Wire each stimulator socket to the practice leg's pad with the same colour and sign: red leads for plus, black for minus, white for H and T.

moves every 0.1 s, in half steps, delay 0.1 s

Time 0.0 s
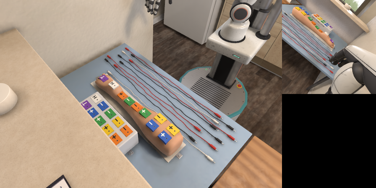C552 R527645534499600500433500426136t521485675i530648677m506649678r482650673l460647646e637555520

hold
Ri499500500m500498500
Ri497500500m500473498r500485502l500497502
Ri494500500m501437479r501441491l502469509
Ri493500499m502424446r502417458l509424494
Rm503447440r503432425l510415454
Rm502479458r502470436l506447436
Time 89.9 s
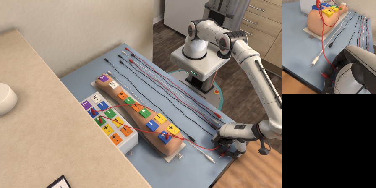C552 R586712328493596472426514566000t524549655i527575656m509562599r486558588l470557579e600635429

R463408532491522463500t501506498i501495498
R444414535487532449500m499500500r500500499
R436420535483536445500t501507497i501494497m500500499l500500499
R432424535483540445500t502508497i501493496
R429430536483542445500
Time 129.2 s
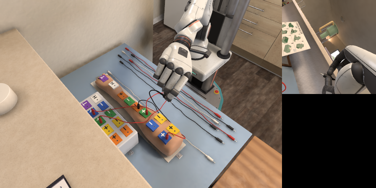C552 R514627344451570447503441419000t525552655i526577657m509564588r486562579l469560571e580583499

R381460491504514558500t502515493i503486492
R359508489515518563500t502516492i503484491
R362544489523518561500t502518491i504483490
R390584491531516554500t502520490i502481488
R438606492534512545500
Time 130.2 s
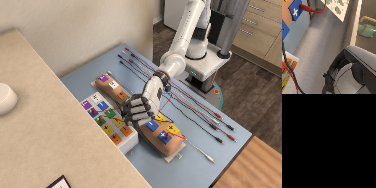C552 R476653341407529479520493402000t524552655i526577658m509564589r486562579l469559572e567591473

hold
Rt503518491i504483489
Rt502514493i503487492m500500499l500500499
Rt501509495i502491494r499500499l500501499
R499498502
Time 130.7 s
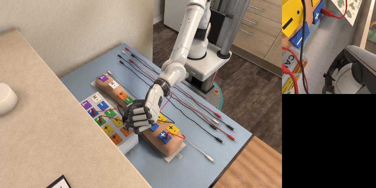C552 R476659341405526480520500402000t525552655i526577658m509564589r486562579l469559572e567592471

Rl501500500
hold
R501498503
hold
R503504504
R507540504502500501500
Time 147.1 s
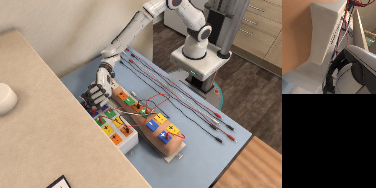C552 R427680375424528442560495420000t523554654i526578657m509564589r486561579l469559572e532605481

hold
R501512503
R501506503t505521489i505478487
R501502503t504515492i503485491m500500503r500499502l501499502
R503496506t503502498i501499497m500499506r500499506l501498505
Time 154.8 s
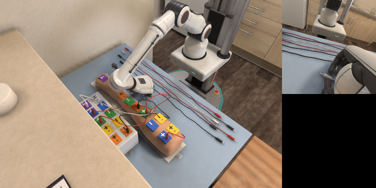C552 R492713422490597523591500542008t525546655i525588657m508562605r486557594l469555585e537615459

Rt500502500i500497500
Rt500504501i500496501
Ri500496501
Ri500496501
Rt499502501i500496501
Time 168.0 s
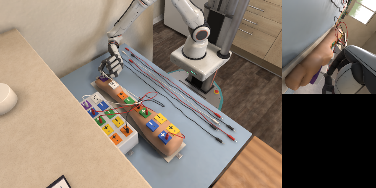C552 R440686429439517422578499438000t525553655i526578657m509564589r486562579l469560572e529601505

Rt503509495i502492496
Ri501492496l501500500
Rl501500501
hold
hold
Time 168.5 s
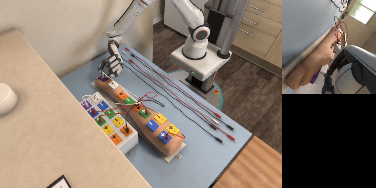C552 R440686429439516422578499438000t526553655i526578657m509564588r486562579l469560571e529601505

hold
hold
hold
hold
R503498502513500498500
R503498502523500497500
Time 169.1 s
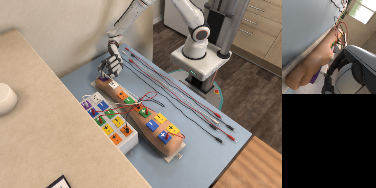C552 R440687430439517423578499438000t526553655i526578657m509564588r486562579l469560572e529601505

R503494502527500497500t502511495i502491495m500500501
R503498502525500496500t502513494i502489494r500499500
R502500501515500497500t502515493i502488493
R502502501t503516492i503486492
R502504501503500499500t503518490i504484490
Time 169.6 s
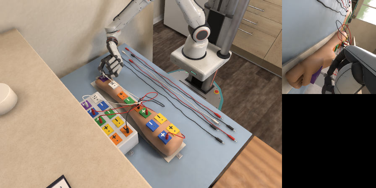C552 R441688430440533427579509439000t526553655i526578657m509564589r486561579l469560572e535597504

R502506501t502514492i502488493r499501499
Rt502510495i502492496m500500499l500500499
R502504501t502511494i502490495l501500500
Rt502513493i502488493
Rt503515492i503486492m500500501l501500501
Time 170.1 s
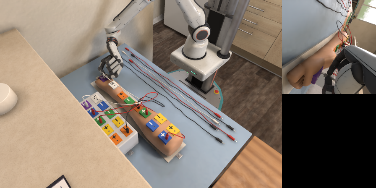C552 R441688430440534427579510439000t525553655i526578657m509564588r485562578l468560571e535597504

Rt503517491i503485491
R502502501t504520489i504482489r500500501
R502496501
R502490501
R500490500t503518490i503484490r500500499
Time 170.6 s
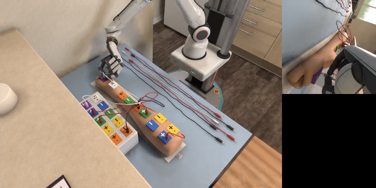C552 R441688430440534428579509439000t526553655i526578657m509564589r485562580l468560572e535597504

Rt502514493i502488494m500500499l500500499
Rt501509495i499491495r500500498
Rr500500499
Rt503510495i500491495l501500500
Rm500500501l501500501
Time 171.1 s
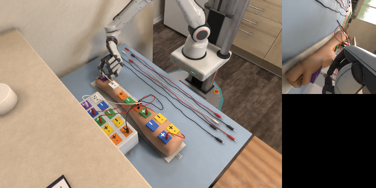C552 R441687430440534427579509439000t525552655i526578657m509564588r486561578l468560571e535597504

hold
hold
hold
R506500501487500499500
R508502502473500499500
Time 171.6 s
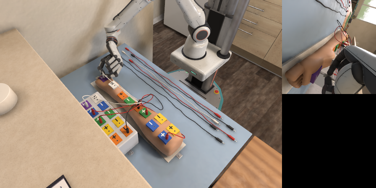C552 R441687430440533427579509439000t526552655i526578657m509564589r486562579l468560572e535597504

R505506503479500500500r500500501
R502506501t503513493i502489494
R502506501t503512494i502490495
R502506501t502510495i501492496r500500499
Rt503512494i502490495
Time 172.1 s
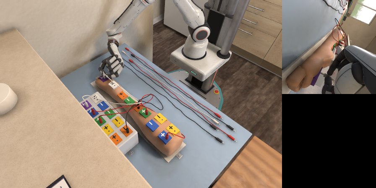C552 R441688430440525424579501439000t525552655i526578657m509564589r486561580l468560572e531600505

Rt503514493i502488494
Rt503516492i503487492
Rt503518491i503485491
Rt504520489i504483489
Ri504482489
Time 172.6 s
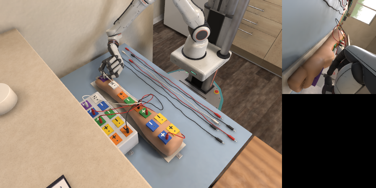C552 R441689430440525424579501439000t525553655i526578657m509564589r486561579l468560572e531600505

hold
hold
R504502500t504523487i504480487
R504508500t505525486i505479486
R503512499t505525485i505478486
R502512501
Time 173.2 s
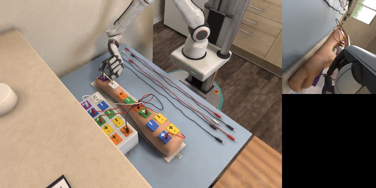C552 R441689430440525424579502439000t525553655i526578657m509564589r486561579l468560572e530600505

R504510500
R504512500
R504514500
R505514503
R505516503
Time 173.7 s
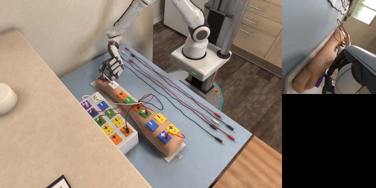C552 R441691430440525424579502439000t525553655i526578657m509564589r486561579l468560572e529601505

R505520503
Rt503524486i505478485
hold
R505516503
hold
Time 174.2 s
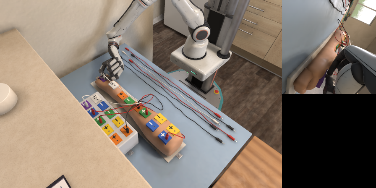C552 R441692430440524424579502439000t522553655i526578658m509564589r486561579l468560572e528602505

R505512503
R505506503t506522488i505479486
R505500503t504517491i503484490
R505496503t501506497i501494497
R508488507t500499500i500501500
R519464527t500499500i500502500
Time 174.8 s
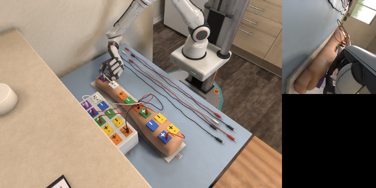C552 R441692430440525424579501439000t522553655i526578658m509564589r486561579l468560572e529601505

R529442546499502497500t500498499
R528446548502516485500t500496500i499506500m500499504r500499502l500499502
R519466536504532472500t501493499i499508499m500499508r500495505l502496504
R512478523504544464500t502495500m500499508r500499507l501498506
R510484519505548459500t502498500m500499506r500499505l502497505
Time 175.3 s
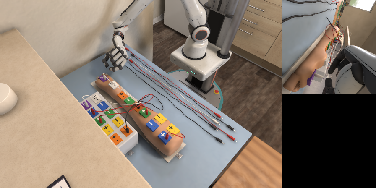C552 R446682440433536435567492427007t523547655i525586657m509563595r486558583l469557575e542592508

R509488517503552458500m500500503r500502506l501499507
R509488517500552459500m500500503
R508488518497554461500m500500503r500500503l500501504
R505490519494554462500m500500503r500499502l500500502
R504492521491556463500m500500503r500499502l500500502
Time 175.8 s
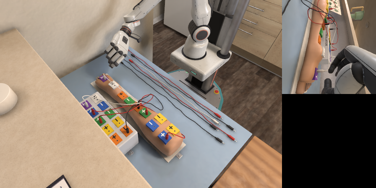C552 R448681447430564469519474405008t524546655i525588657m509562601r486559590l470556583e563584507

R504492521489556466500m499500503r500499502
R506494522488556468500m499500503
R506496522485556469500r500499502
R504496521484556471500m500500502
R504496521484552475500
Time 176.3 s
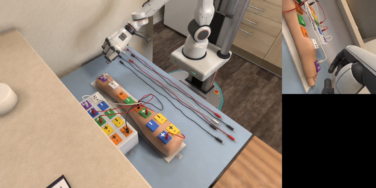C552 R450682454445583493460467415008t524546655i525588657m508562604r486558593l469555585e578582508

R504496518485548478500
R505498516486544480500
R503498515487544483500
R503498515487542483500
R501498514487536486500
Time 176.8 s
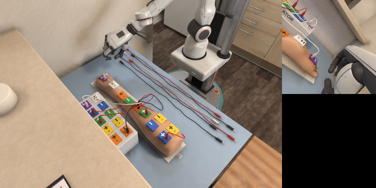C552 R451683459462593501422469446008t524546655i525588657m509562605r486557594l469555585e584582509

R500498512490532490500
R500498512491530492500
R502500513489534491500
R505502516486542488500
R504504518485548487500
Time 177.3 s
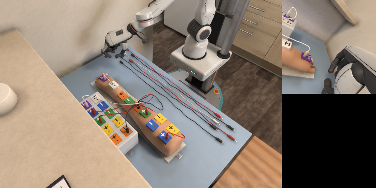C552 R452684462473596500406474478008t524546655i525588657m509562605r486557594l469555585e584582509

R504506518485554487500
R504508521483560486500
R505508519484562488500
R506508517485562489500
R506508517487562490500
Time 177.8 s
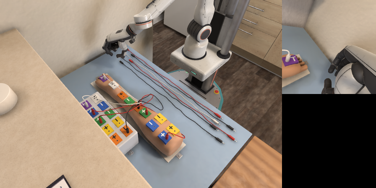C552 R454686467484599495407487534008t524546655i525588657m509562605r486557594l469555585e580582507

R506512517486564492500
R505514516490566494500
R506514515491566495500
R505514512493564496500
R505514512495566497500
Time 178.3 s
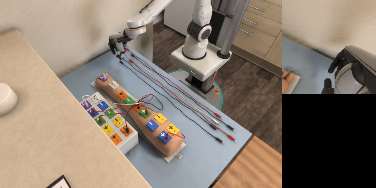C552 R456689472485599492443498582008t524546655i525588657m509562605r486557594l469555585e570583501

R504516509494566499500
R505516507496566500500
R503516506500564500500
R502518505502564501500
R502518505501566503500
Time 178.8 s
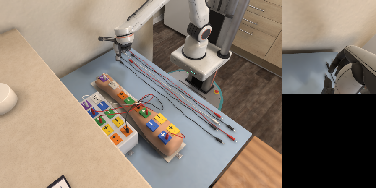C552 R457693474481598499502501600008t524546655i525588657m509562605r486557594l469555585e556588492

R502518505501568503500
R501518503503566504500
R501518503504564505500
R499520502505560503500
R498528503503548502500
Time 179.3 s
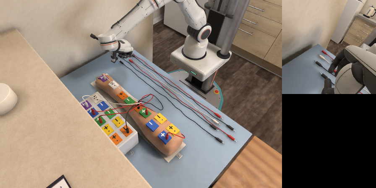C552 R457697476481597514560500580008t524546655i525588657m509562605r486557594l469555585e539598484

R500534504502534501500
R502522505500516500500
hold
R500498500499500502500
hold
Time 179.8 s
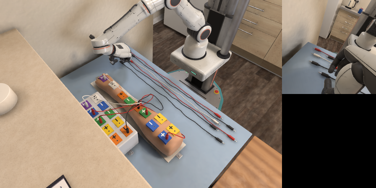C552 R457703477484597520576499565008t524546655i525588657m509562605r486557594l469555585e531605482

hold
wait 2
R512518520500496500500
R522536535500492500500
R520540530
R511530513
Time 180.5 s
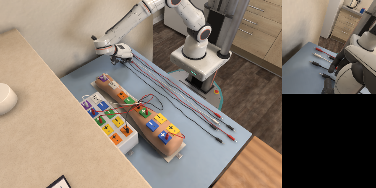C552 R459707480483597519574500567008t524546655i525588657m509562605r486557594l469555585e533603484

R504526505
R503524502
R503514502
R502504501
Rt500502500i500497500
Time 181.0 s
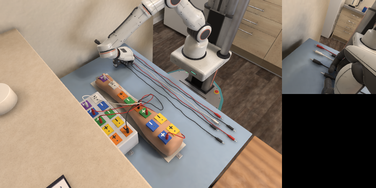C552 R460714482483597519574500568007t524546654i525588657m509562605r486557594l469555585e532604483

Rt500504500i500495500
hold
Rt500503500i501495500
Rt500502500i501495500
Rt500502500i501495500
